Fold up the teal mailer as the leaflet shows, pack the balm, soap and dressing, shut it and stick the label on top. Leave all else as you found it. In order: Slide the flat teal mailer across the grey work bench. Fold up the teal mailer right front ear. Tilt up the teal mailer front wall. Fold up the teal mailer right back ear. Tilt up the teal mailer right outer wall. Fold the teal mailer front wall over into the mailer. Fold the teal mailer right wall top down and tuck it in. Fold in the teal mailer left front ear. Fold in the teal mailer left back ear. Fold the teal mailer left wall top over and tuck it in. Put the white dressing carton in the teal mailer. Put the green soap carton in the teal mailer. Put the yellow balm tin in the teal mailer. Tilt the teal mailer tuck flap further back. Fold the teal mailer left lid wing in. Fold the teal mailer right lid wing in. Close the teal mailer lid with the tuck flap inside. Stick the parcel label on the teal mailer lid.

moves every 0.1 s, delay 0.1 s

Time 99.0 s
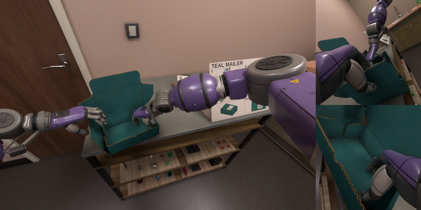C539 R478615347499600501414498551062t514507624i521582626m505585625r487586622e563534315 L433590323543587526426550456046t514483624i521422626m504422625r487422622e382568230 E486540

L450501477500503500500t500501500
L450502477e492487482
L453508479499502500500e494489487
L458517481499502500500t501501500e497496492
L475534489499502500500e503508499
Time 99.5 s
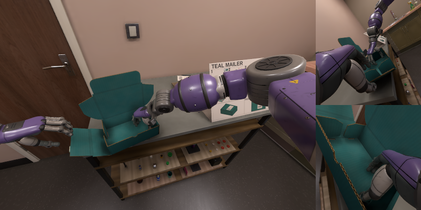C539 R478615347499600501414498551062t514507624i520582626m504585625r487586622e563534315 L407592311544587524424550459046t514483624i521422626m504422625r487422622e379563221 E486540

L494545499e508517505
L510539507
L519520512499500502500
L525501514499500503500
L527488516498500504500m500501500
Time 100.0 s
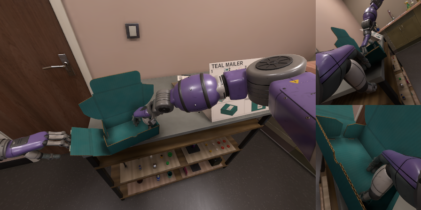C539 R478615347499600501414498551062t514507624i520582626m505585625r487586622e563534315 L408607312543587523423549459047t515484624i521422626m504422625r487422622e383570224 E486540

L526483515497500505500
L524483514497500505500
L524484513497500506500
L523484513497500506500
L523484514496500507500m500499500
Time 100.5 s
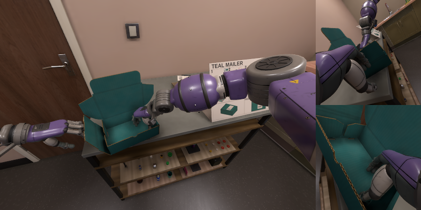C539 R478615347499600501414498551062t514507624i520582626m505585625r487586622e563534315 L422598319534592518418539457046t515484624i521422626m504423625r487422622e383567231 E486540

L524486514496500507500e501491521
L526489515497500507500
L525493515497500506500
L525500515498500504500m499498500
L524507514499500502500
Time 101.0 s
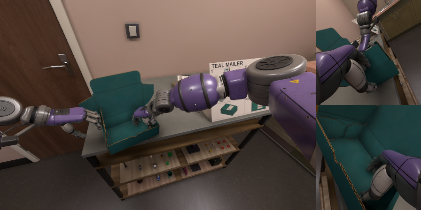C539 R478615347499600501414498551062t514507624i520582626m505585625r487586622e563534315 L434592326523597512415526455045t515484624i521422626m504425625r487422622e385565243 E486540

L520517511499500502500
L517524510498500503500t500497500i500502500m500501500r500503500
L511529507496500507500t500495500i500504500m501504500r500505500
L504531504494500511500r500505500
L499531502494500512500t500496500i500504500m500505500r500505500
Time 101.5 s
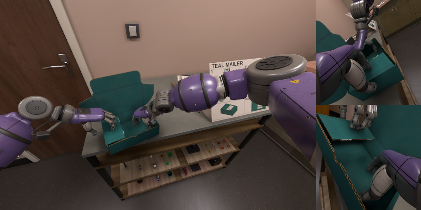C539 R478615347499600501414498551062t514507624i520582626m505585625r487586622e563534315 L442602330515599508413517454039t515481624i521429625m504425625r487425622e390568250 E486540

L497527501495500510500t500496500i500499500m500504500r500505500
L497520501496500508500m500504500r500505500
L498512501497500505500t500496500m500499500r500505500
L498507501498500504500t500496500m500499500r501500500
L499506501498500503500t500496500r500499500
